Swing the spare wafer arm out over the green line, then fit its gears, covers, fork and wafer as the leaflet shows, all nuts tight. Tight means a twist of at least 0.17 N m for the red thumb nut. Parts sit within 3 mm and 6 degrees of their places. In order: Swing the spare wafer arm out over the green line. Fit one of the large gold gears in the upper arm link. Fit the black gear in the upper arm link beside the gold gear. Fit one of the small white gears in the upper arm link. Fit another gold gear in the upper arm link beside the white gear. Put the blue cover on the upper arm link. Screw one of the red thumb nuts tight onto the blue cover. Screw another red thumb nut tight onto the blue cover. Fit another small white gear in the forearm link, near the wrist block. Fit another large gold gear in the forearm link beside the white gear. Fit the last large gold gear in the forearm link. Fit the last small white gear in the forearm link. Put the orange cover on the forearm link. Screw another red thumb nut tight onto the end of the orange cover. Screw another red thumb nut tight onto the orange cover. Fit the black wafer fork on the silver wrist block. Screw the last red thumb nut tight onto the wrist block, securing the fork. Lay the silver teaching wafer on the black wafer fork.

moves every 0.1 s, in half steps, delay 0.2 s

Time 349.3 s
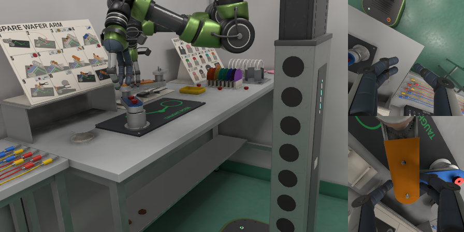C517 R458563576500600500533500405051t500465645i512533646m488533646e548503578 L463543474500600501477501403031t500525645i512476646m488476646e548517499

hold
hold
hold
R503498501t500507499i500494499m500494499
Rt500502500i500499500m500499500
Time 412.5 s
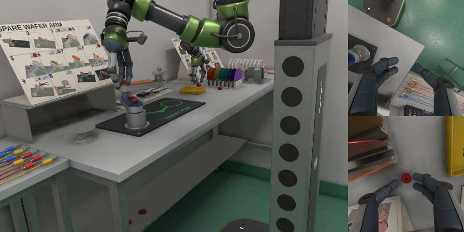C517 R534594706500600500429500430028t500477646i512522646m488522646e568503630 L463543474500600501477501403031t500525645i512476646m488476646e548517499

hold
R502502499
hold
hold
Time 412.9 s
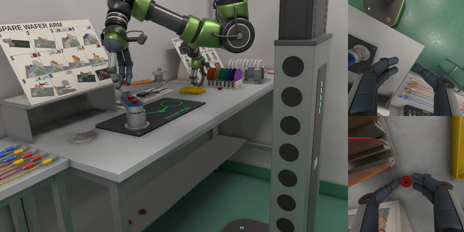C517 R534597706500600500429500430028t500477646i512522646m488522646e567502631 L463543474500600501477501403031t500525645i512476646m488476646e548517499

hold
Rt500506500i500495500m500496500 L516500475500490500500t500504500i500496500m500496500
L530498450500478500500
R502488499t500506500i500495500 L551498416500464500500t500504500
R501476497t500506500i500495500m500496501 L566498393500454500500
R495458493500496500500t500500499i500499500m500496501 L578498378498446501500
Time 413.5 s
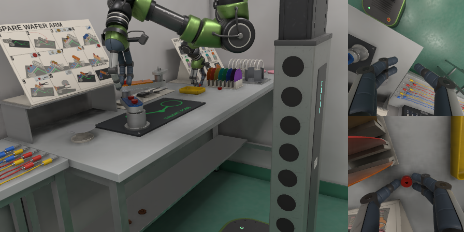C517 R534597706500600500429500430021t500481646i512519647m488519646e567502631 L466543470500600501484501401037t500528646i512473646m488473646e549517500

R485444484499490498500i500500499m500495500 L581498371497444499500
R468440461499476498500t500505499i500496499m500498499 L578498374497444499500
R452444435500464500500t500510497i500494498m500497498 L572498380497448499500
R449450406500456500500t500512497i500492498m500496498 L562498399497456499500
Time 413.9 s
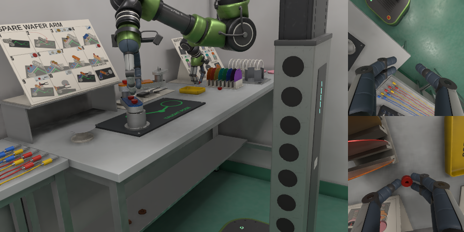C517 R533590705500600500431500428019t500481645i512518647m488516647e569506626 L477543452499600501512501401040t500529646i512472646m488472646e547517504

R455454387500456500500t500511496i500491497m500494497 L550498419497466499500
R462456373500456500500t500511496i500490497m500492497 L537498441497474499500
R466460365500454500500i500489496 L529498457499482498500
R464462362500454500500 L518498474
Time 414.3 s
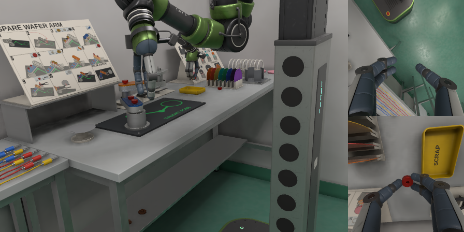C517 R525582691500600500449500414016t500485645i512518647m488516646e575512612 L486542436499600501535501406040t500529646i512472646m488472646e542518504

R464462360500452500500 L510498488499494498500
R464462360498452501500
R466464361498452501500 L502500499
R467466369498456501500 L502500499
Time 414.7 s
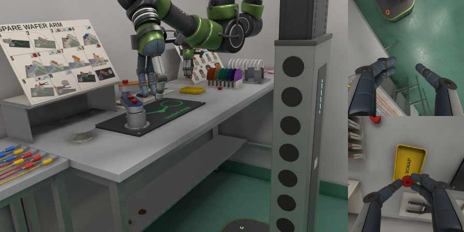C517 R519576670501600501472501404015t500485645i512518647m488516646e583517599 L489542432500600500540500409040t500529646i512472646m488472646e540518503

R472470382498460501500
R477474402498468501500
R482480424498476501500
R487484445498482501500
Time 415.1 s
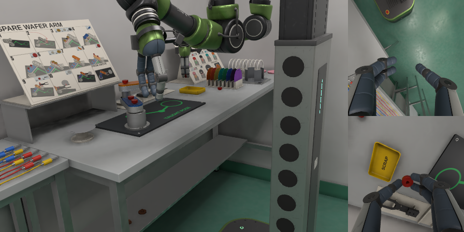C517 R514571649500600501496501400015t500485645i512518647m488516646e590518592 L489542432500600500541500409040t500529646i512472646m488472646e540518503

R491490460498486501500t500507498i500492498m500495499
R497494475
hold
Rt500508497m500495498
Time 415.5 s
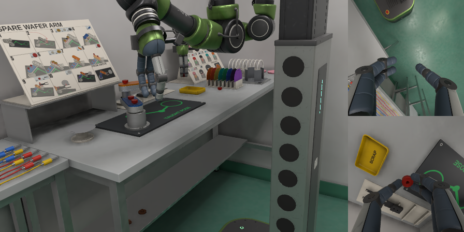C517 R511569640500600501506501400016t500484646i512518647m488516646e592518590 L489542432500600500541500409040t500529646i512472646m488472646e540518503

hold
hold
hold
hold
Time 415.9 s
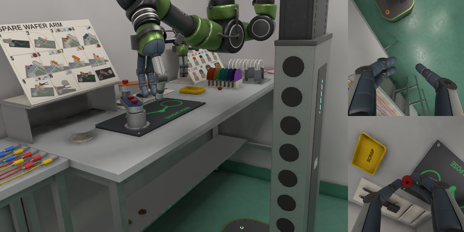C517 R511568639500600500507500400016t500484646i512518647m488516646e593518590 L489542432500600500541500409040t500529646i512472646m488472646e540518503

R503498501
L501500497
hold
hold
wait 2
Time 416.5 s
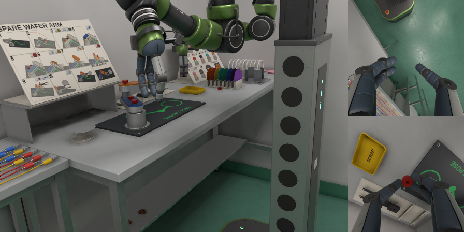C517 R511568639500600500507500400016t500484645i512518647m488516646e593518590 L489542432500600500541500409040t500529646i512472646m488472646e540518503

B500500497
B502501487
B503501472
L503498501 B505502458
B507502446
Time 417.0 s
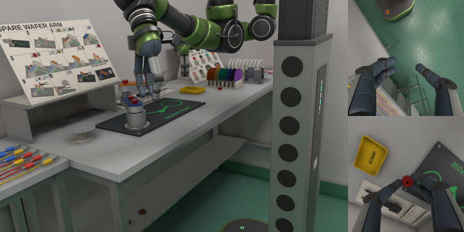C517 R515568642500600500503500400016t500484645i512518647m488516646e594518590 L484542436500600500537500407040t500529646i512472646m488472646e538518505

B508503436
B509503430
B509503426
B509503426
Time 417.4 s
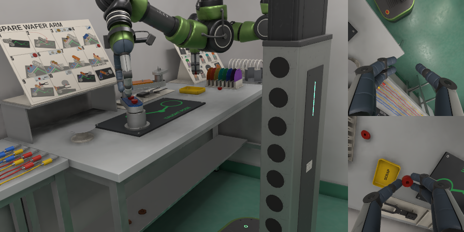C517 R533568654500600500485500401016t500484645i512518647m488516646e601518588 L465542456500600500520500402040t500529646i512472646m488472646e531518514

B508503429
B508503435
B507502444
B506502455
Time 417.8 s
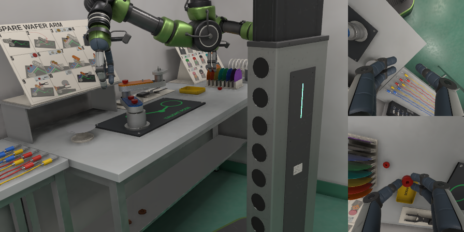C517 R556568663500600500465500406016t500484645i512518647m488516646e609518584 L448542484500600500499500400040t500529646i512472646m488472646e525518527

B504501469
B502501484
hold
hold
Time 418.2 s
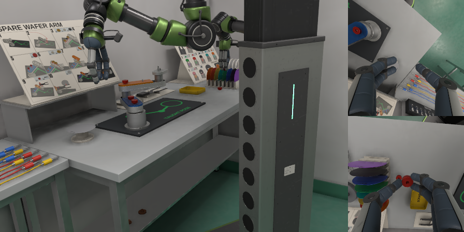C517 R567568665500600500456500410016t500484645i512518647m488516646e612518582 L443542498500600500489500401040t500529646i512472646m488472646e523518533

hold
hold
hold
R484494485500492500500
